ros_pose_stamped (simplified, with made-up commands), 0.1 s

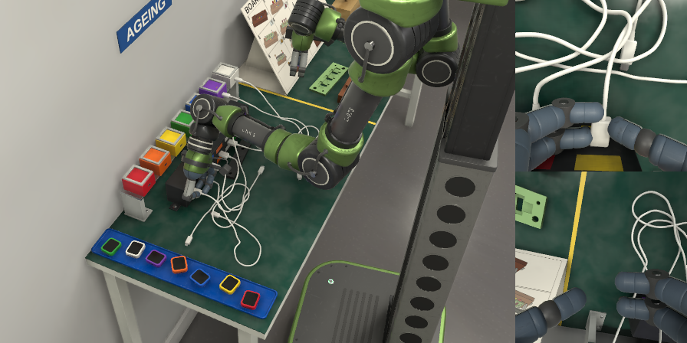R 336 -288 157, 8 1 -100, -15 99 0, 23, tips 0 -21 129, 12 19 130, -12 19 130. L 489 127 33, 1 4 -100, 17 98 4, 7, tips 0 14 127, 12 -7 129, -12 -14 129. Base. Camera 37 1174 1292, 19 -67 -72, -96 -27 0
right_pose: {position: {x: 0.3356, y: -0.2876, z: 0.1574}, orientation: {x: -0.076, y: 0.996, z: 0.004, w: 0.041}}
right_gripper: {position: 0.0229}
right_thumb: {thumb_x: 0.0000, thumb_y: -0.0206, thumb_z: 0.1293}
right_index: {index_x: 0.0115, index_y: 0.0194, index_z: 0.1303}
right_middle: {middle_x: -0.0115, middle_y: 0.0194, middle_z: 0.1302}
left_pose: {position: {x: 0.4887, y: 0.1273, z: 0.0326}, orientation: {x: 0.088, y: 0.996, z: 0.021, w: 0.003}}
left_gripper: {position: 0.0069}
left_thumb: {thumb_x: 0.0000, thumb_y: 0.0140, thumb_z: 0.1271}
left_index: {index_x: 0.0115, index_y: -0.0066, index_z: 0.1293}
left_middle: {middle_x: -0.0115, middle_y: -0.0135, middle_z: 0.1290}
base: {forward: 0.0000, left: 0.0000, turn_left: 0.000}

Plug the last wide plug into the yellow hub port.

right_pose: {position: {x: 0.3359, y: -0.2879, z: 0.1572}, orientation: {x: -0.076, y: 0.996, z: 0.004, w: 0.040}}
right_thumb: {thumb_x: 0.0000, thumb_y: -0.0205, thumb_z: 0.1293}
right_index: {index_x: 0.0115, index_y: 0.0193, index_z: 0.1304}
right_middle: {middle_x: -0.0115, middle_y: 0.0191, middle_z: 0.1302}
left_pose: {position: {x: 0.5044, y: 0.1237, z: 0.0319}, orientation: {x: 0.086, y: 0.996, z: 0.025, w: 0.003}}
left_gripper: {position: 0.0000}
left_thumb: {thumb_x: 0.0000, thumb_y: -0.0032, thumb_z: 0.1142}
left_index: {index_x: 0.0115, index_y: 0.0072, index_z: 0.1199}
left_middle: {middle_x: -0.0115, middle_y: 0.0010, middle_z: 0.1214}
base: {forward: -0.0002, left: 0.0000, turn_left: 0.000}
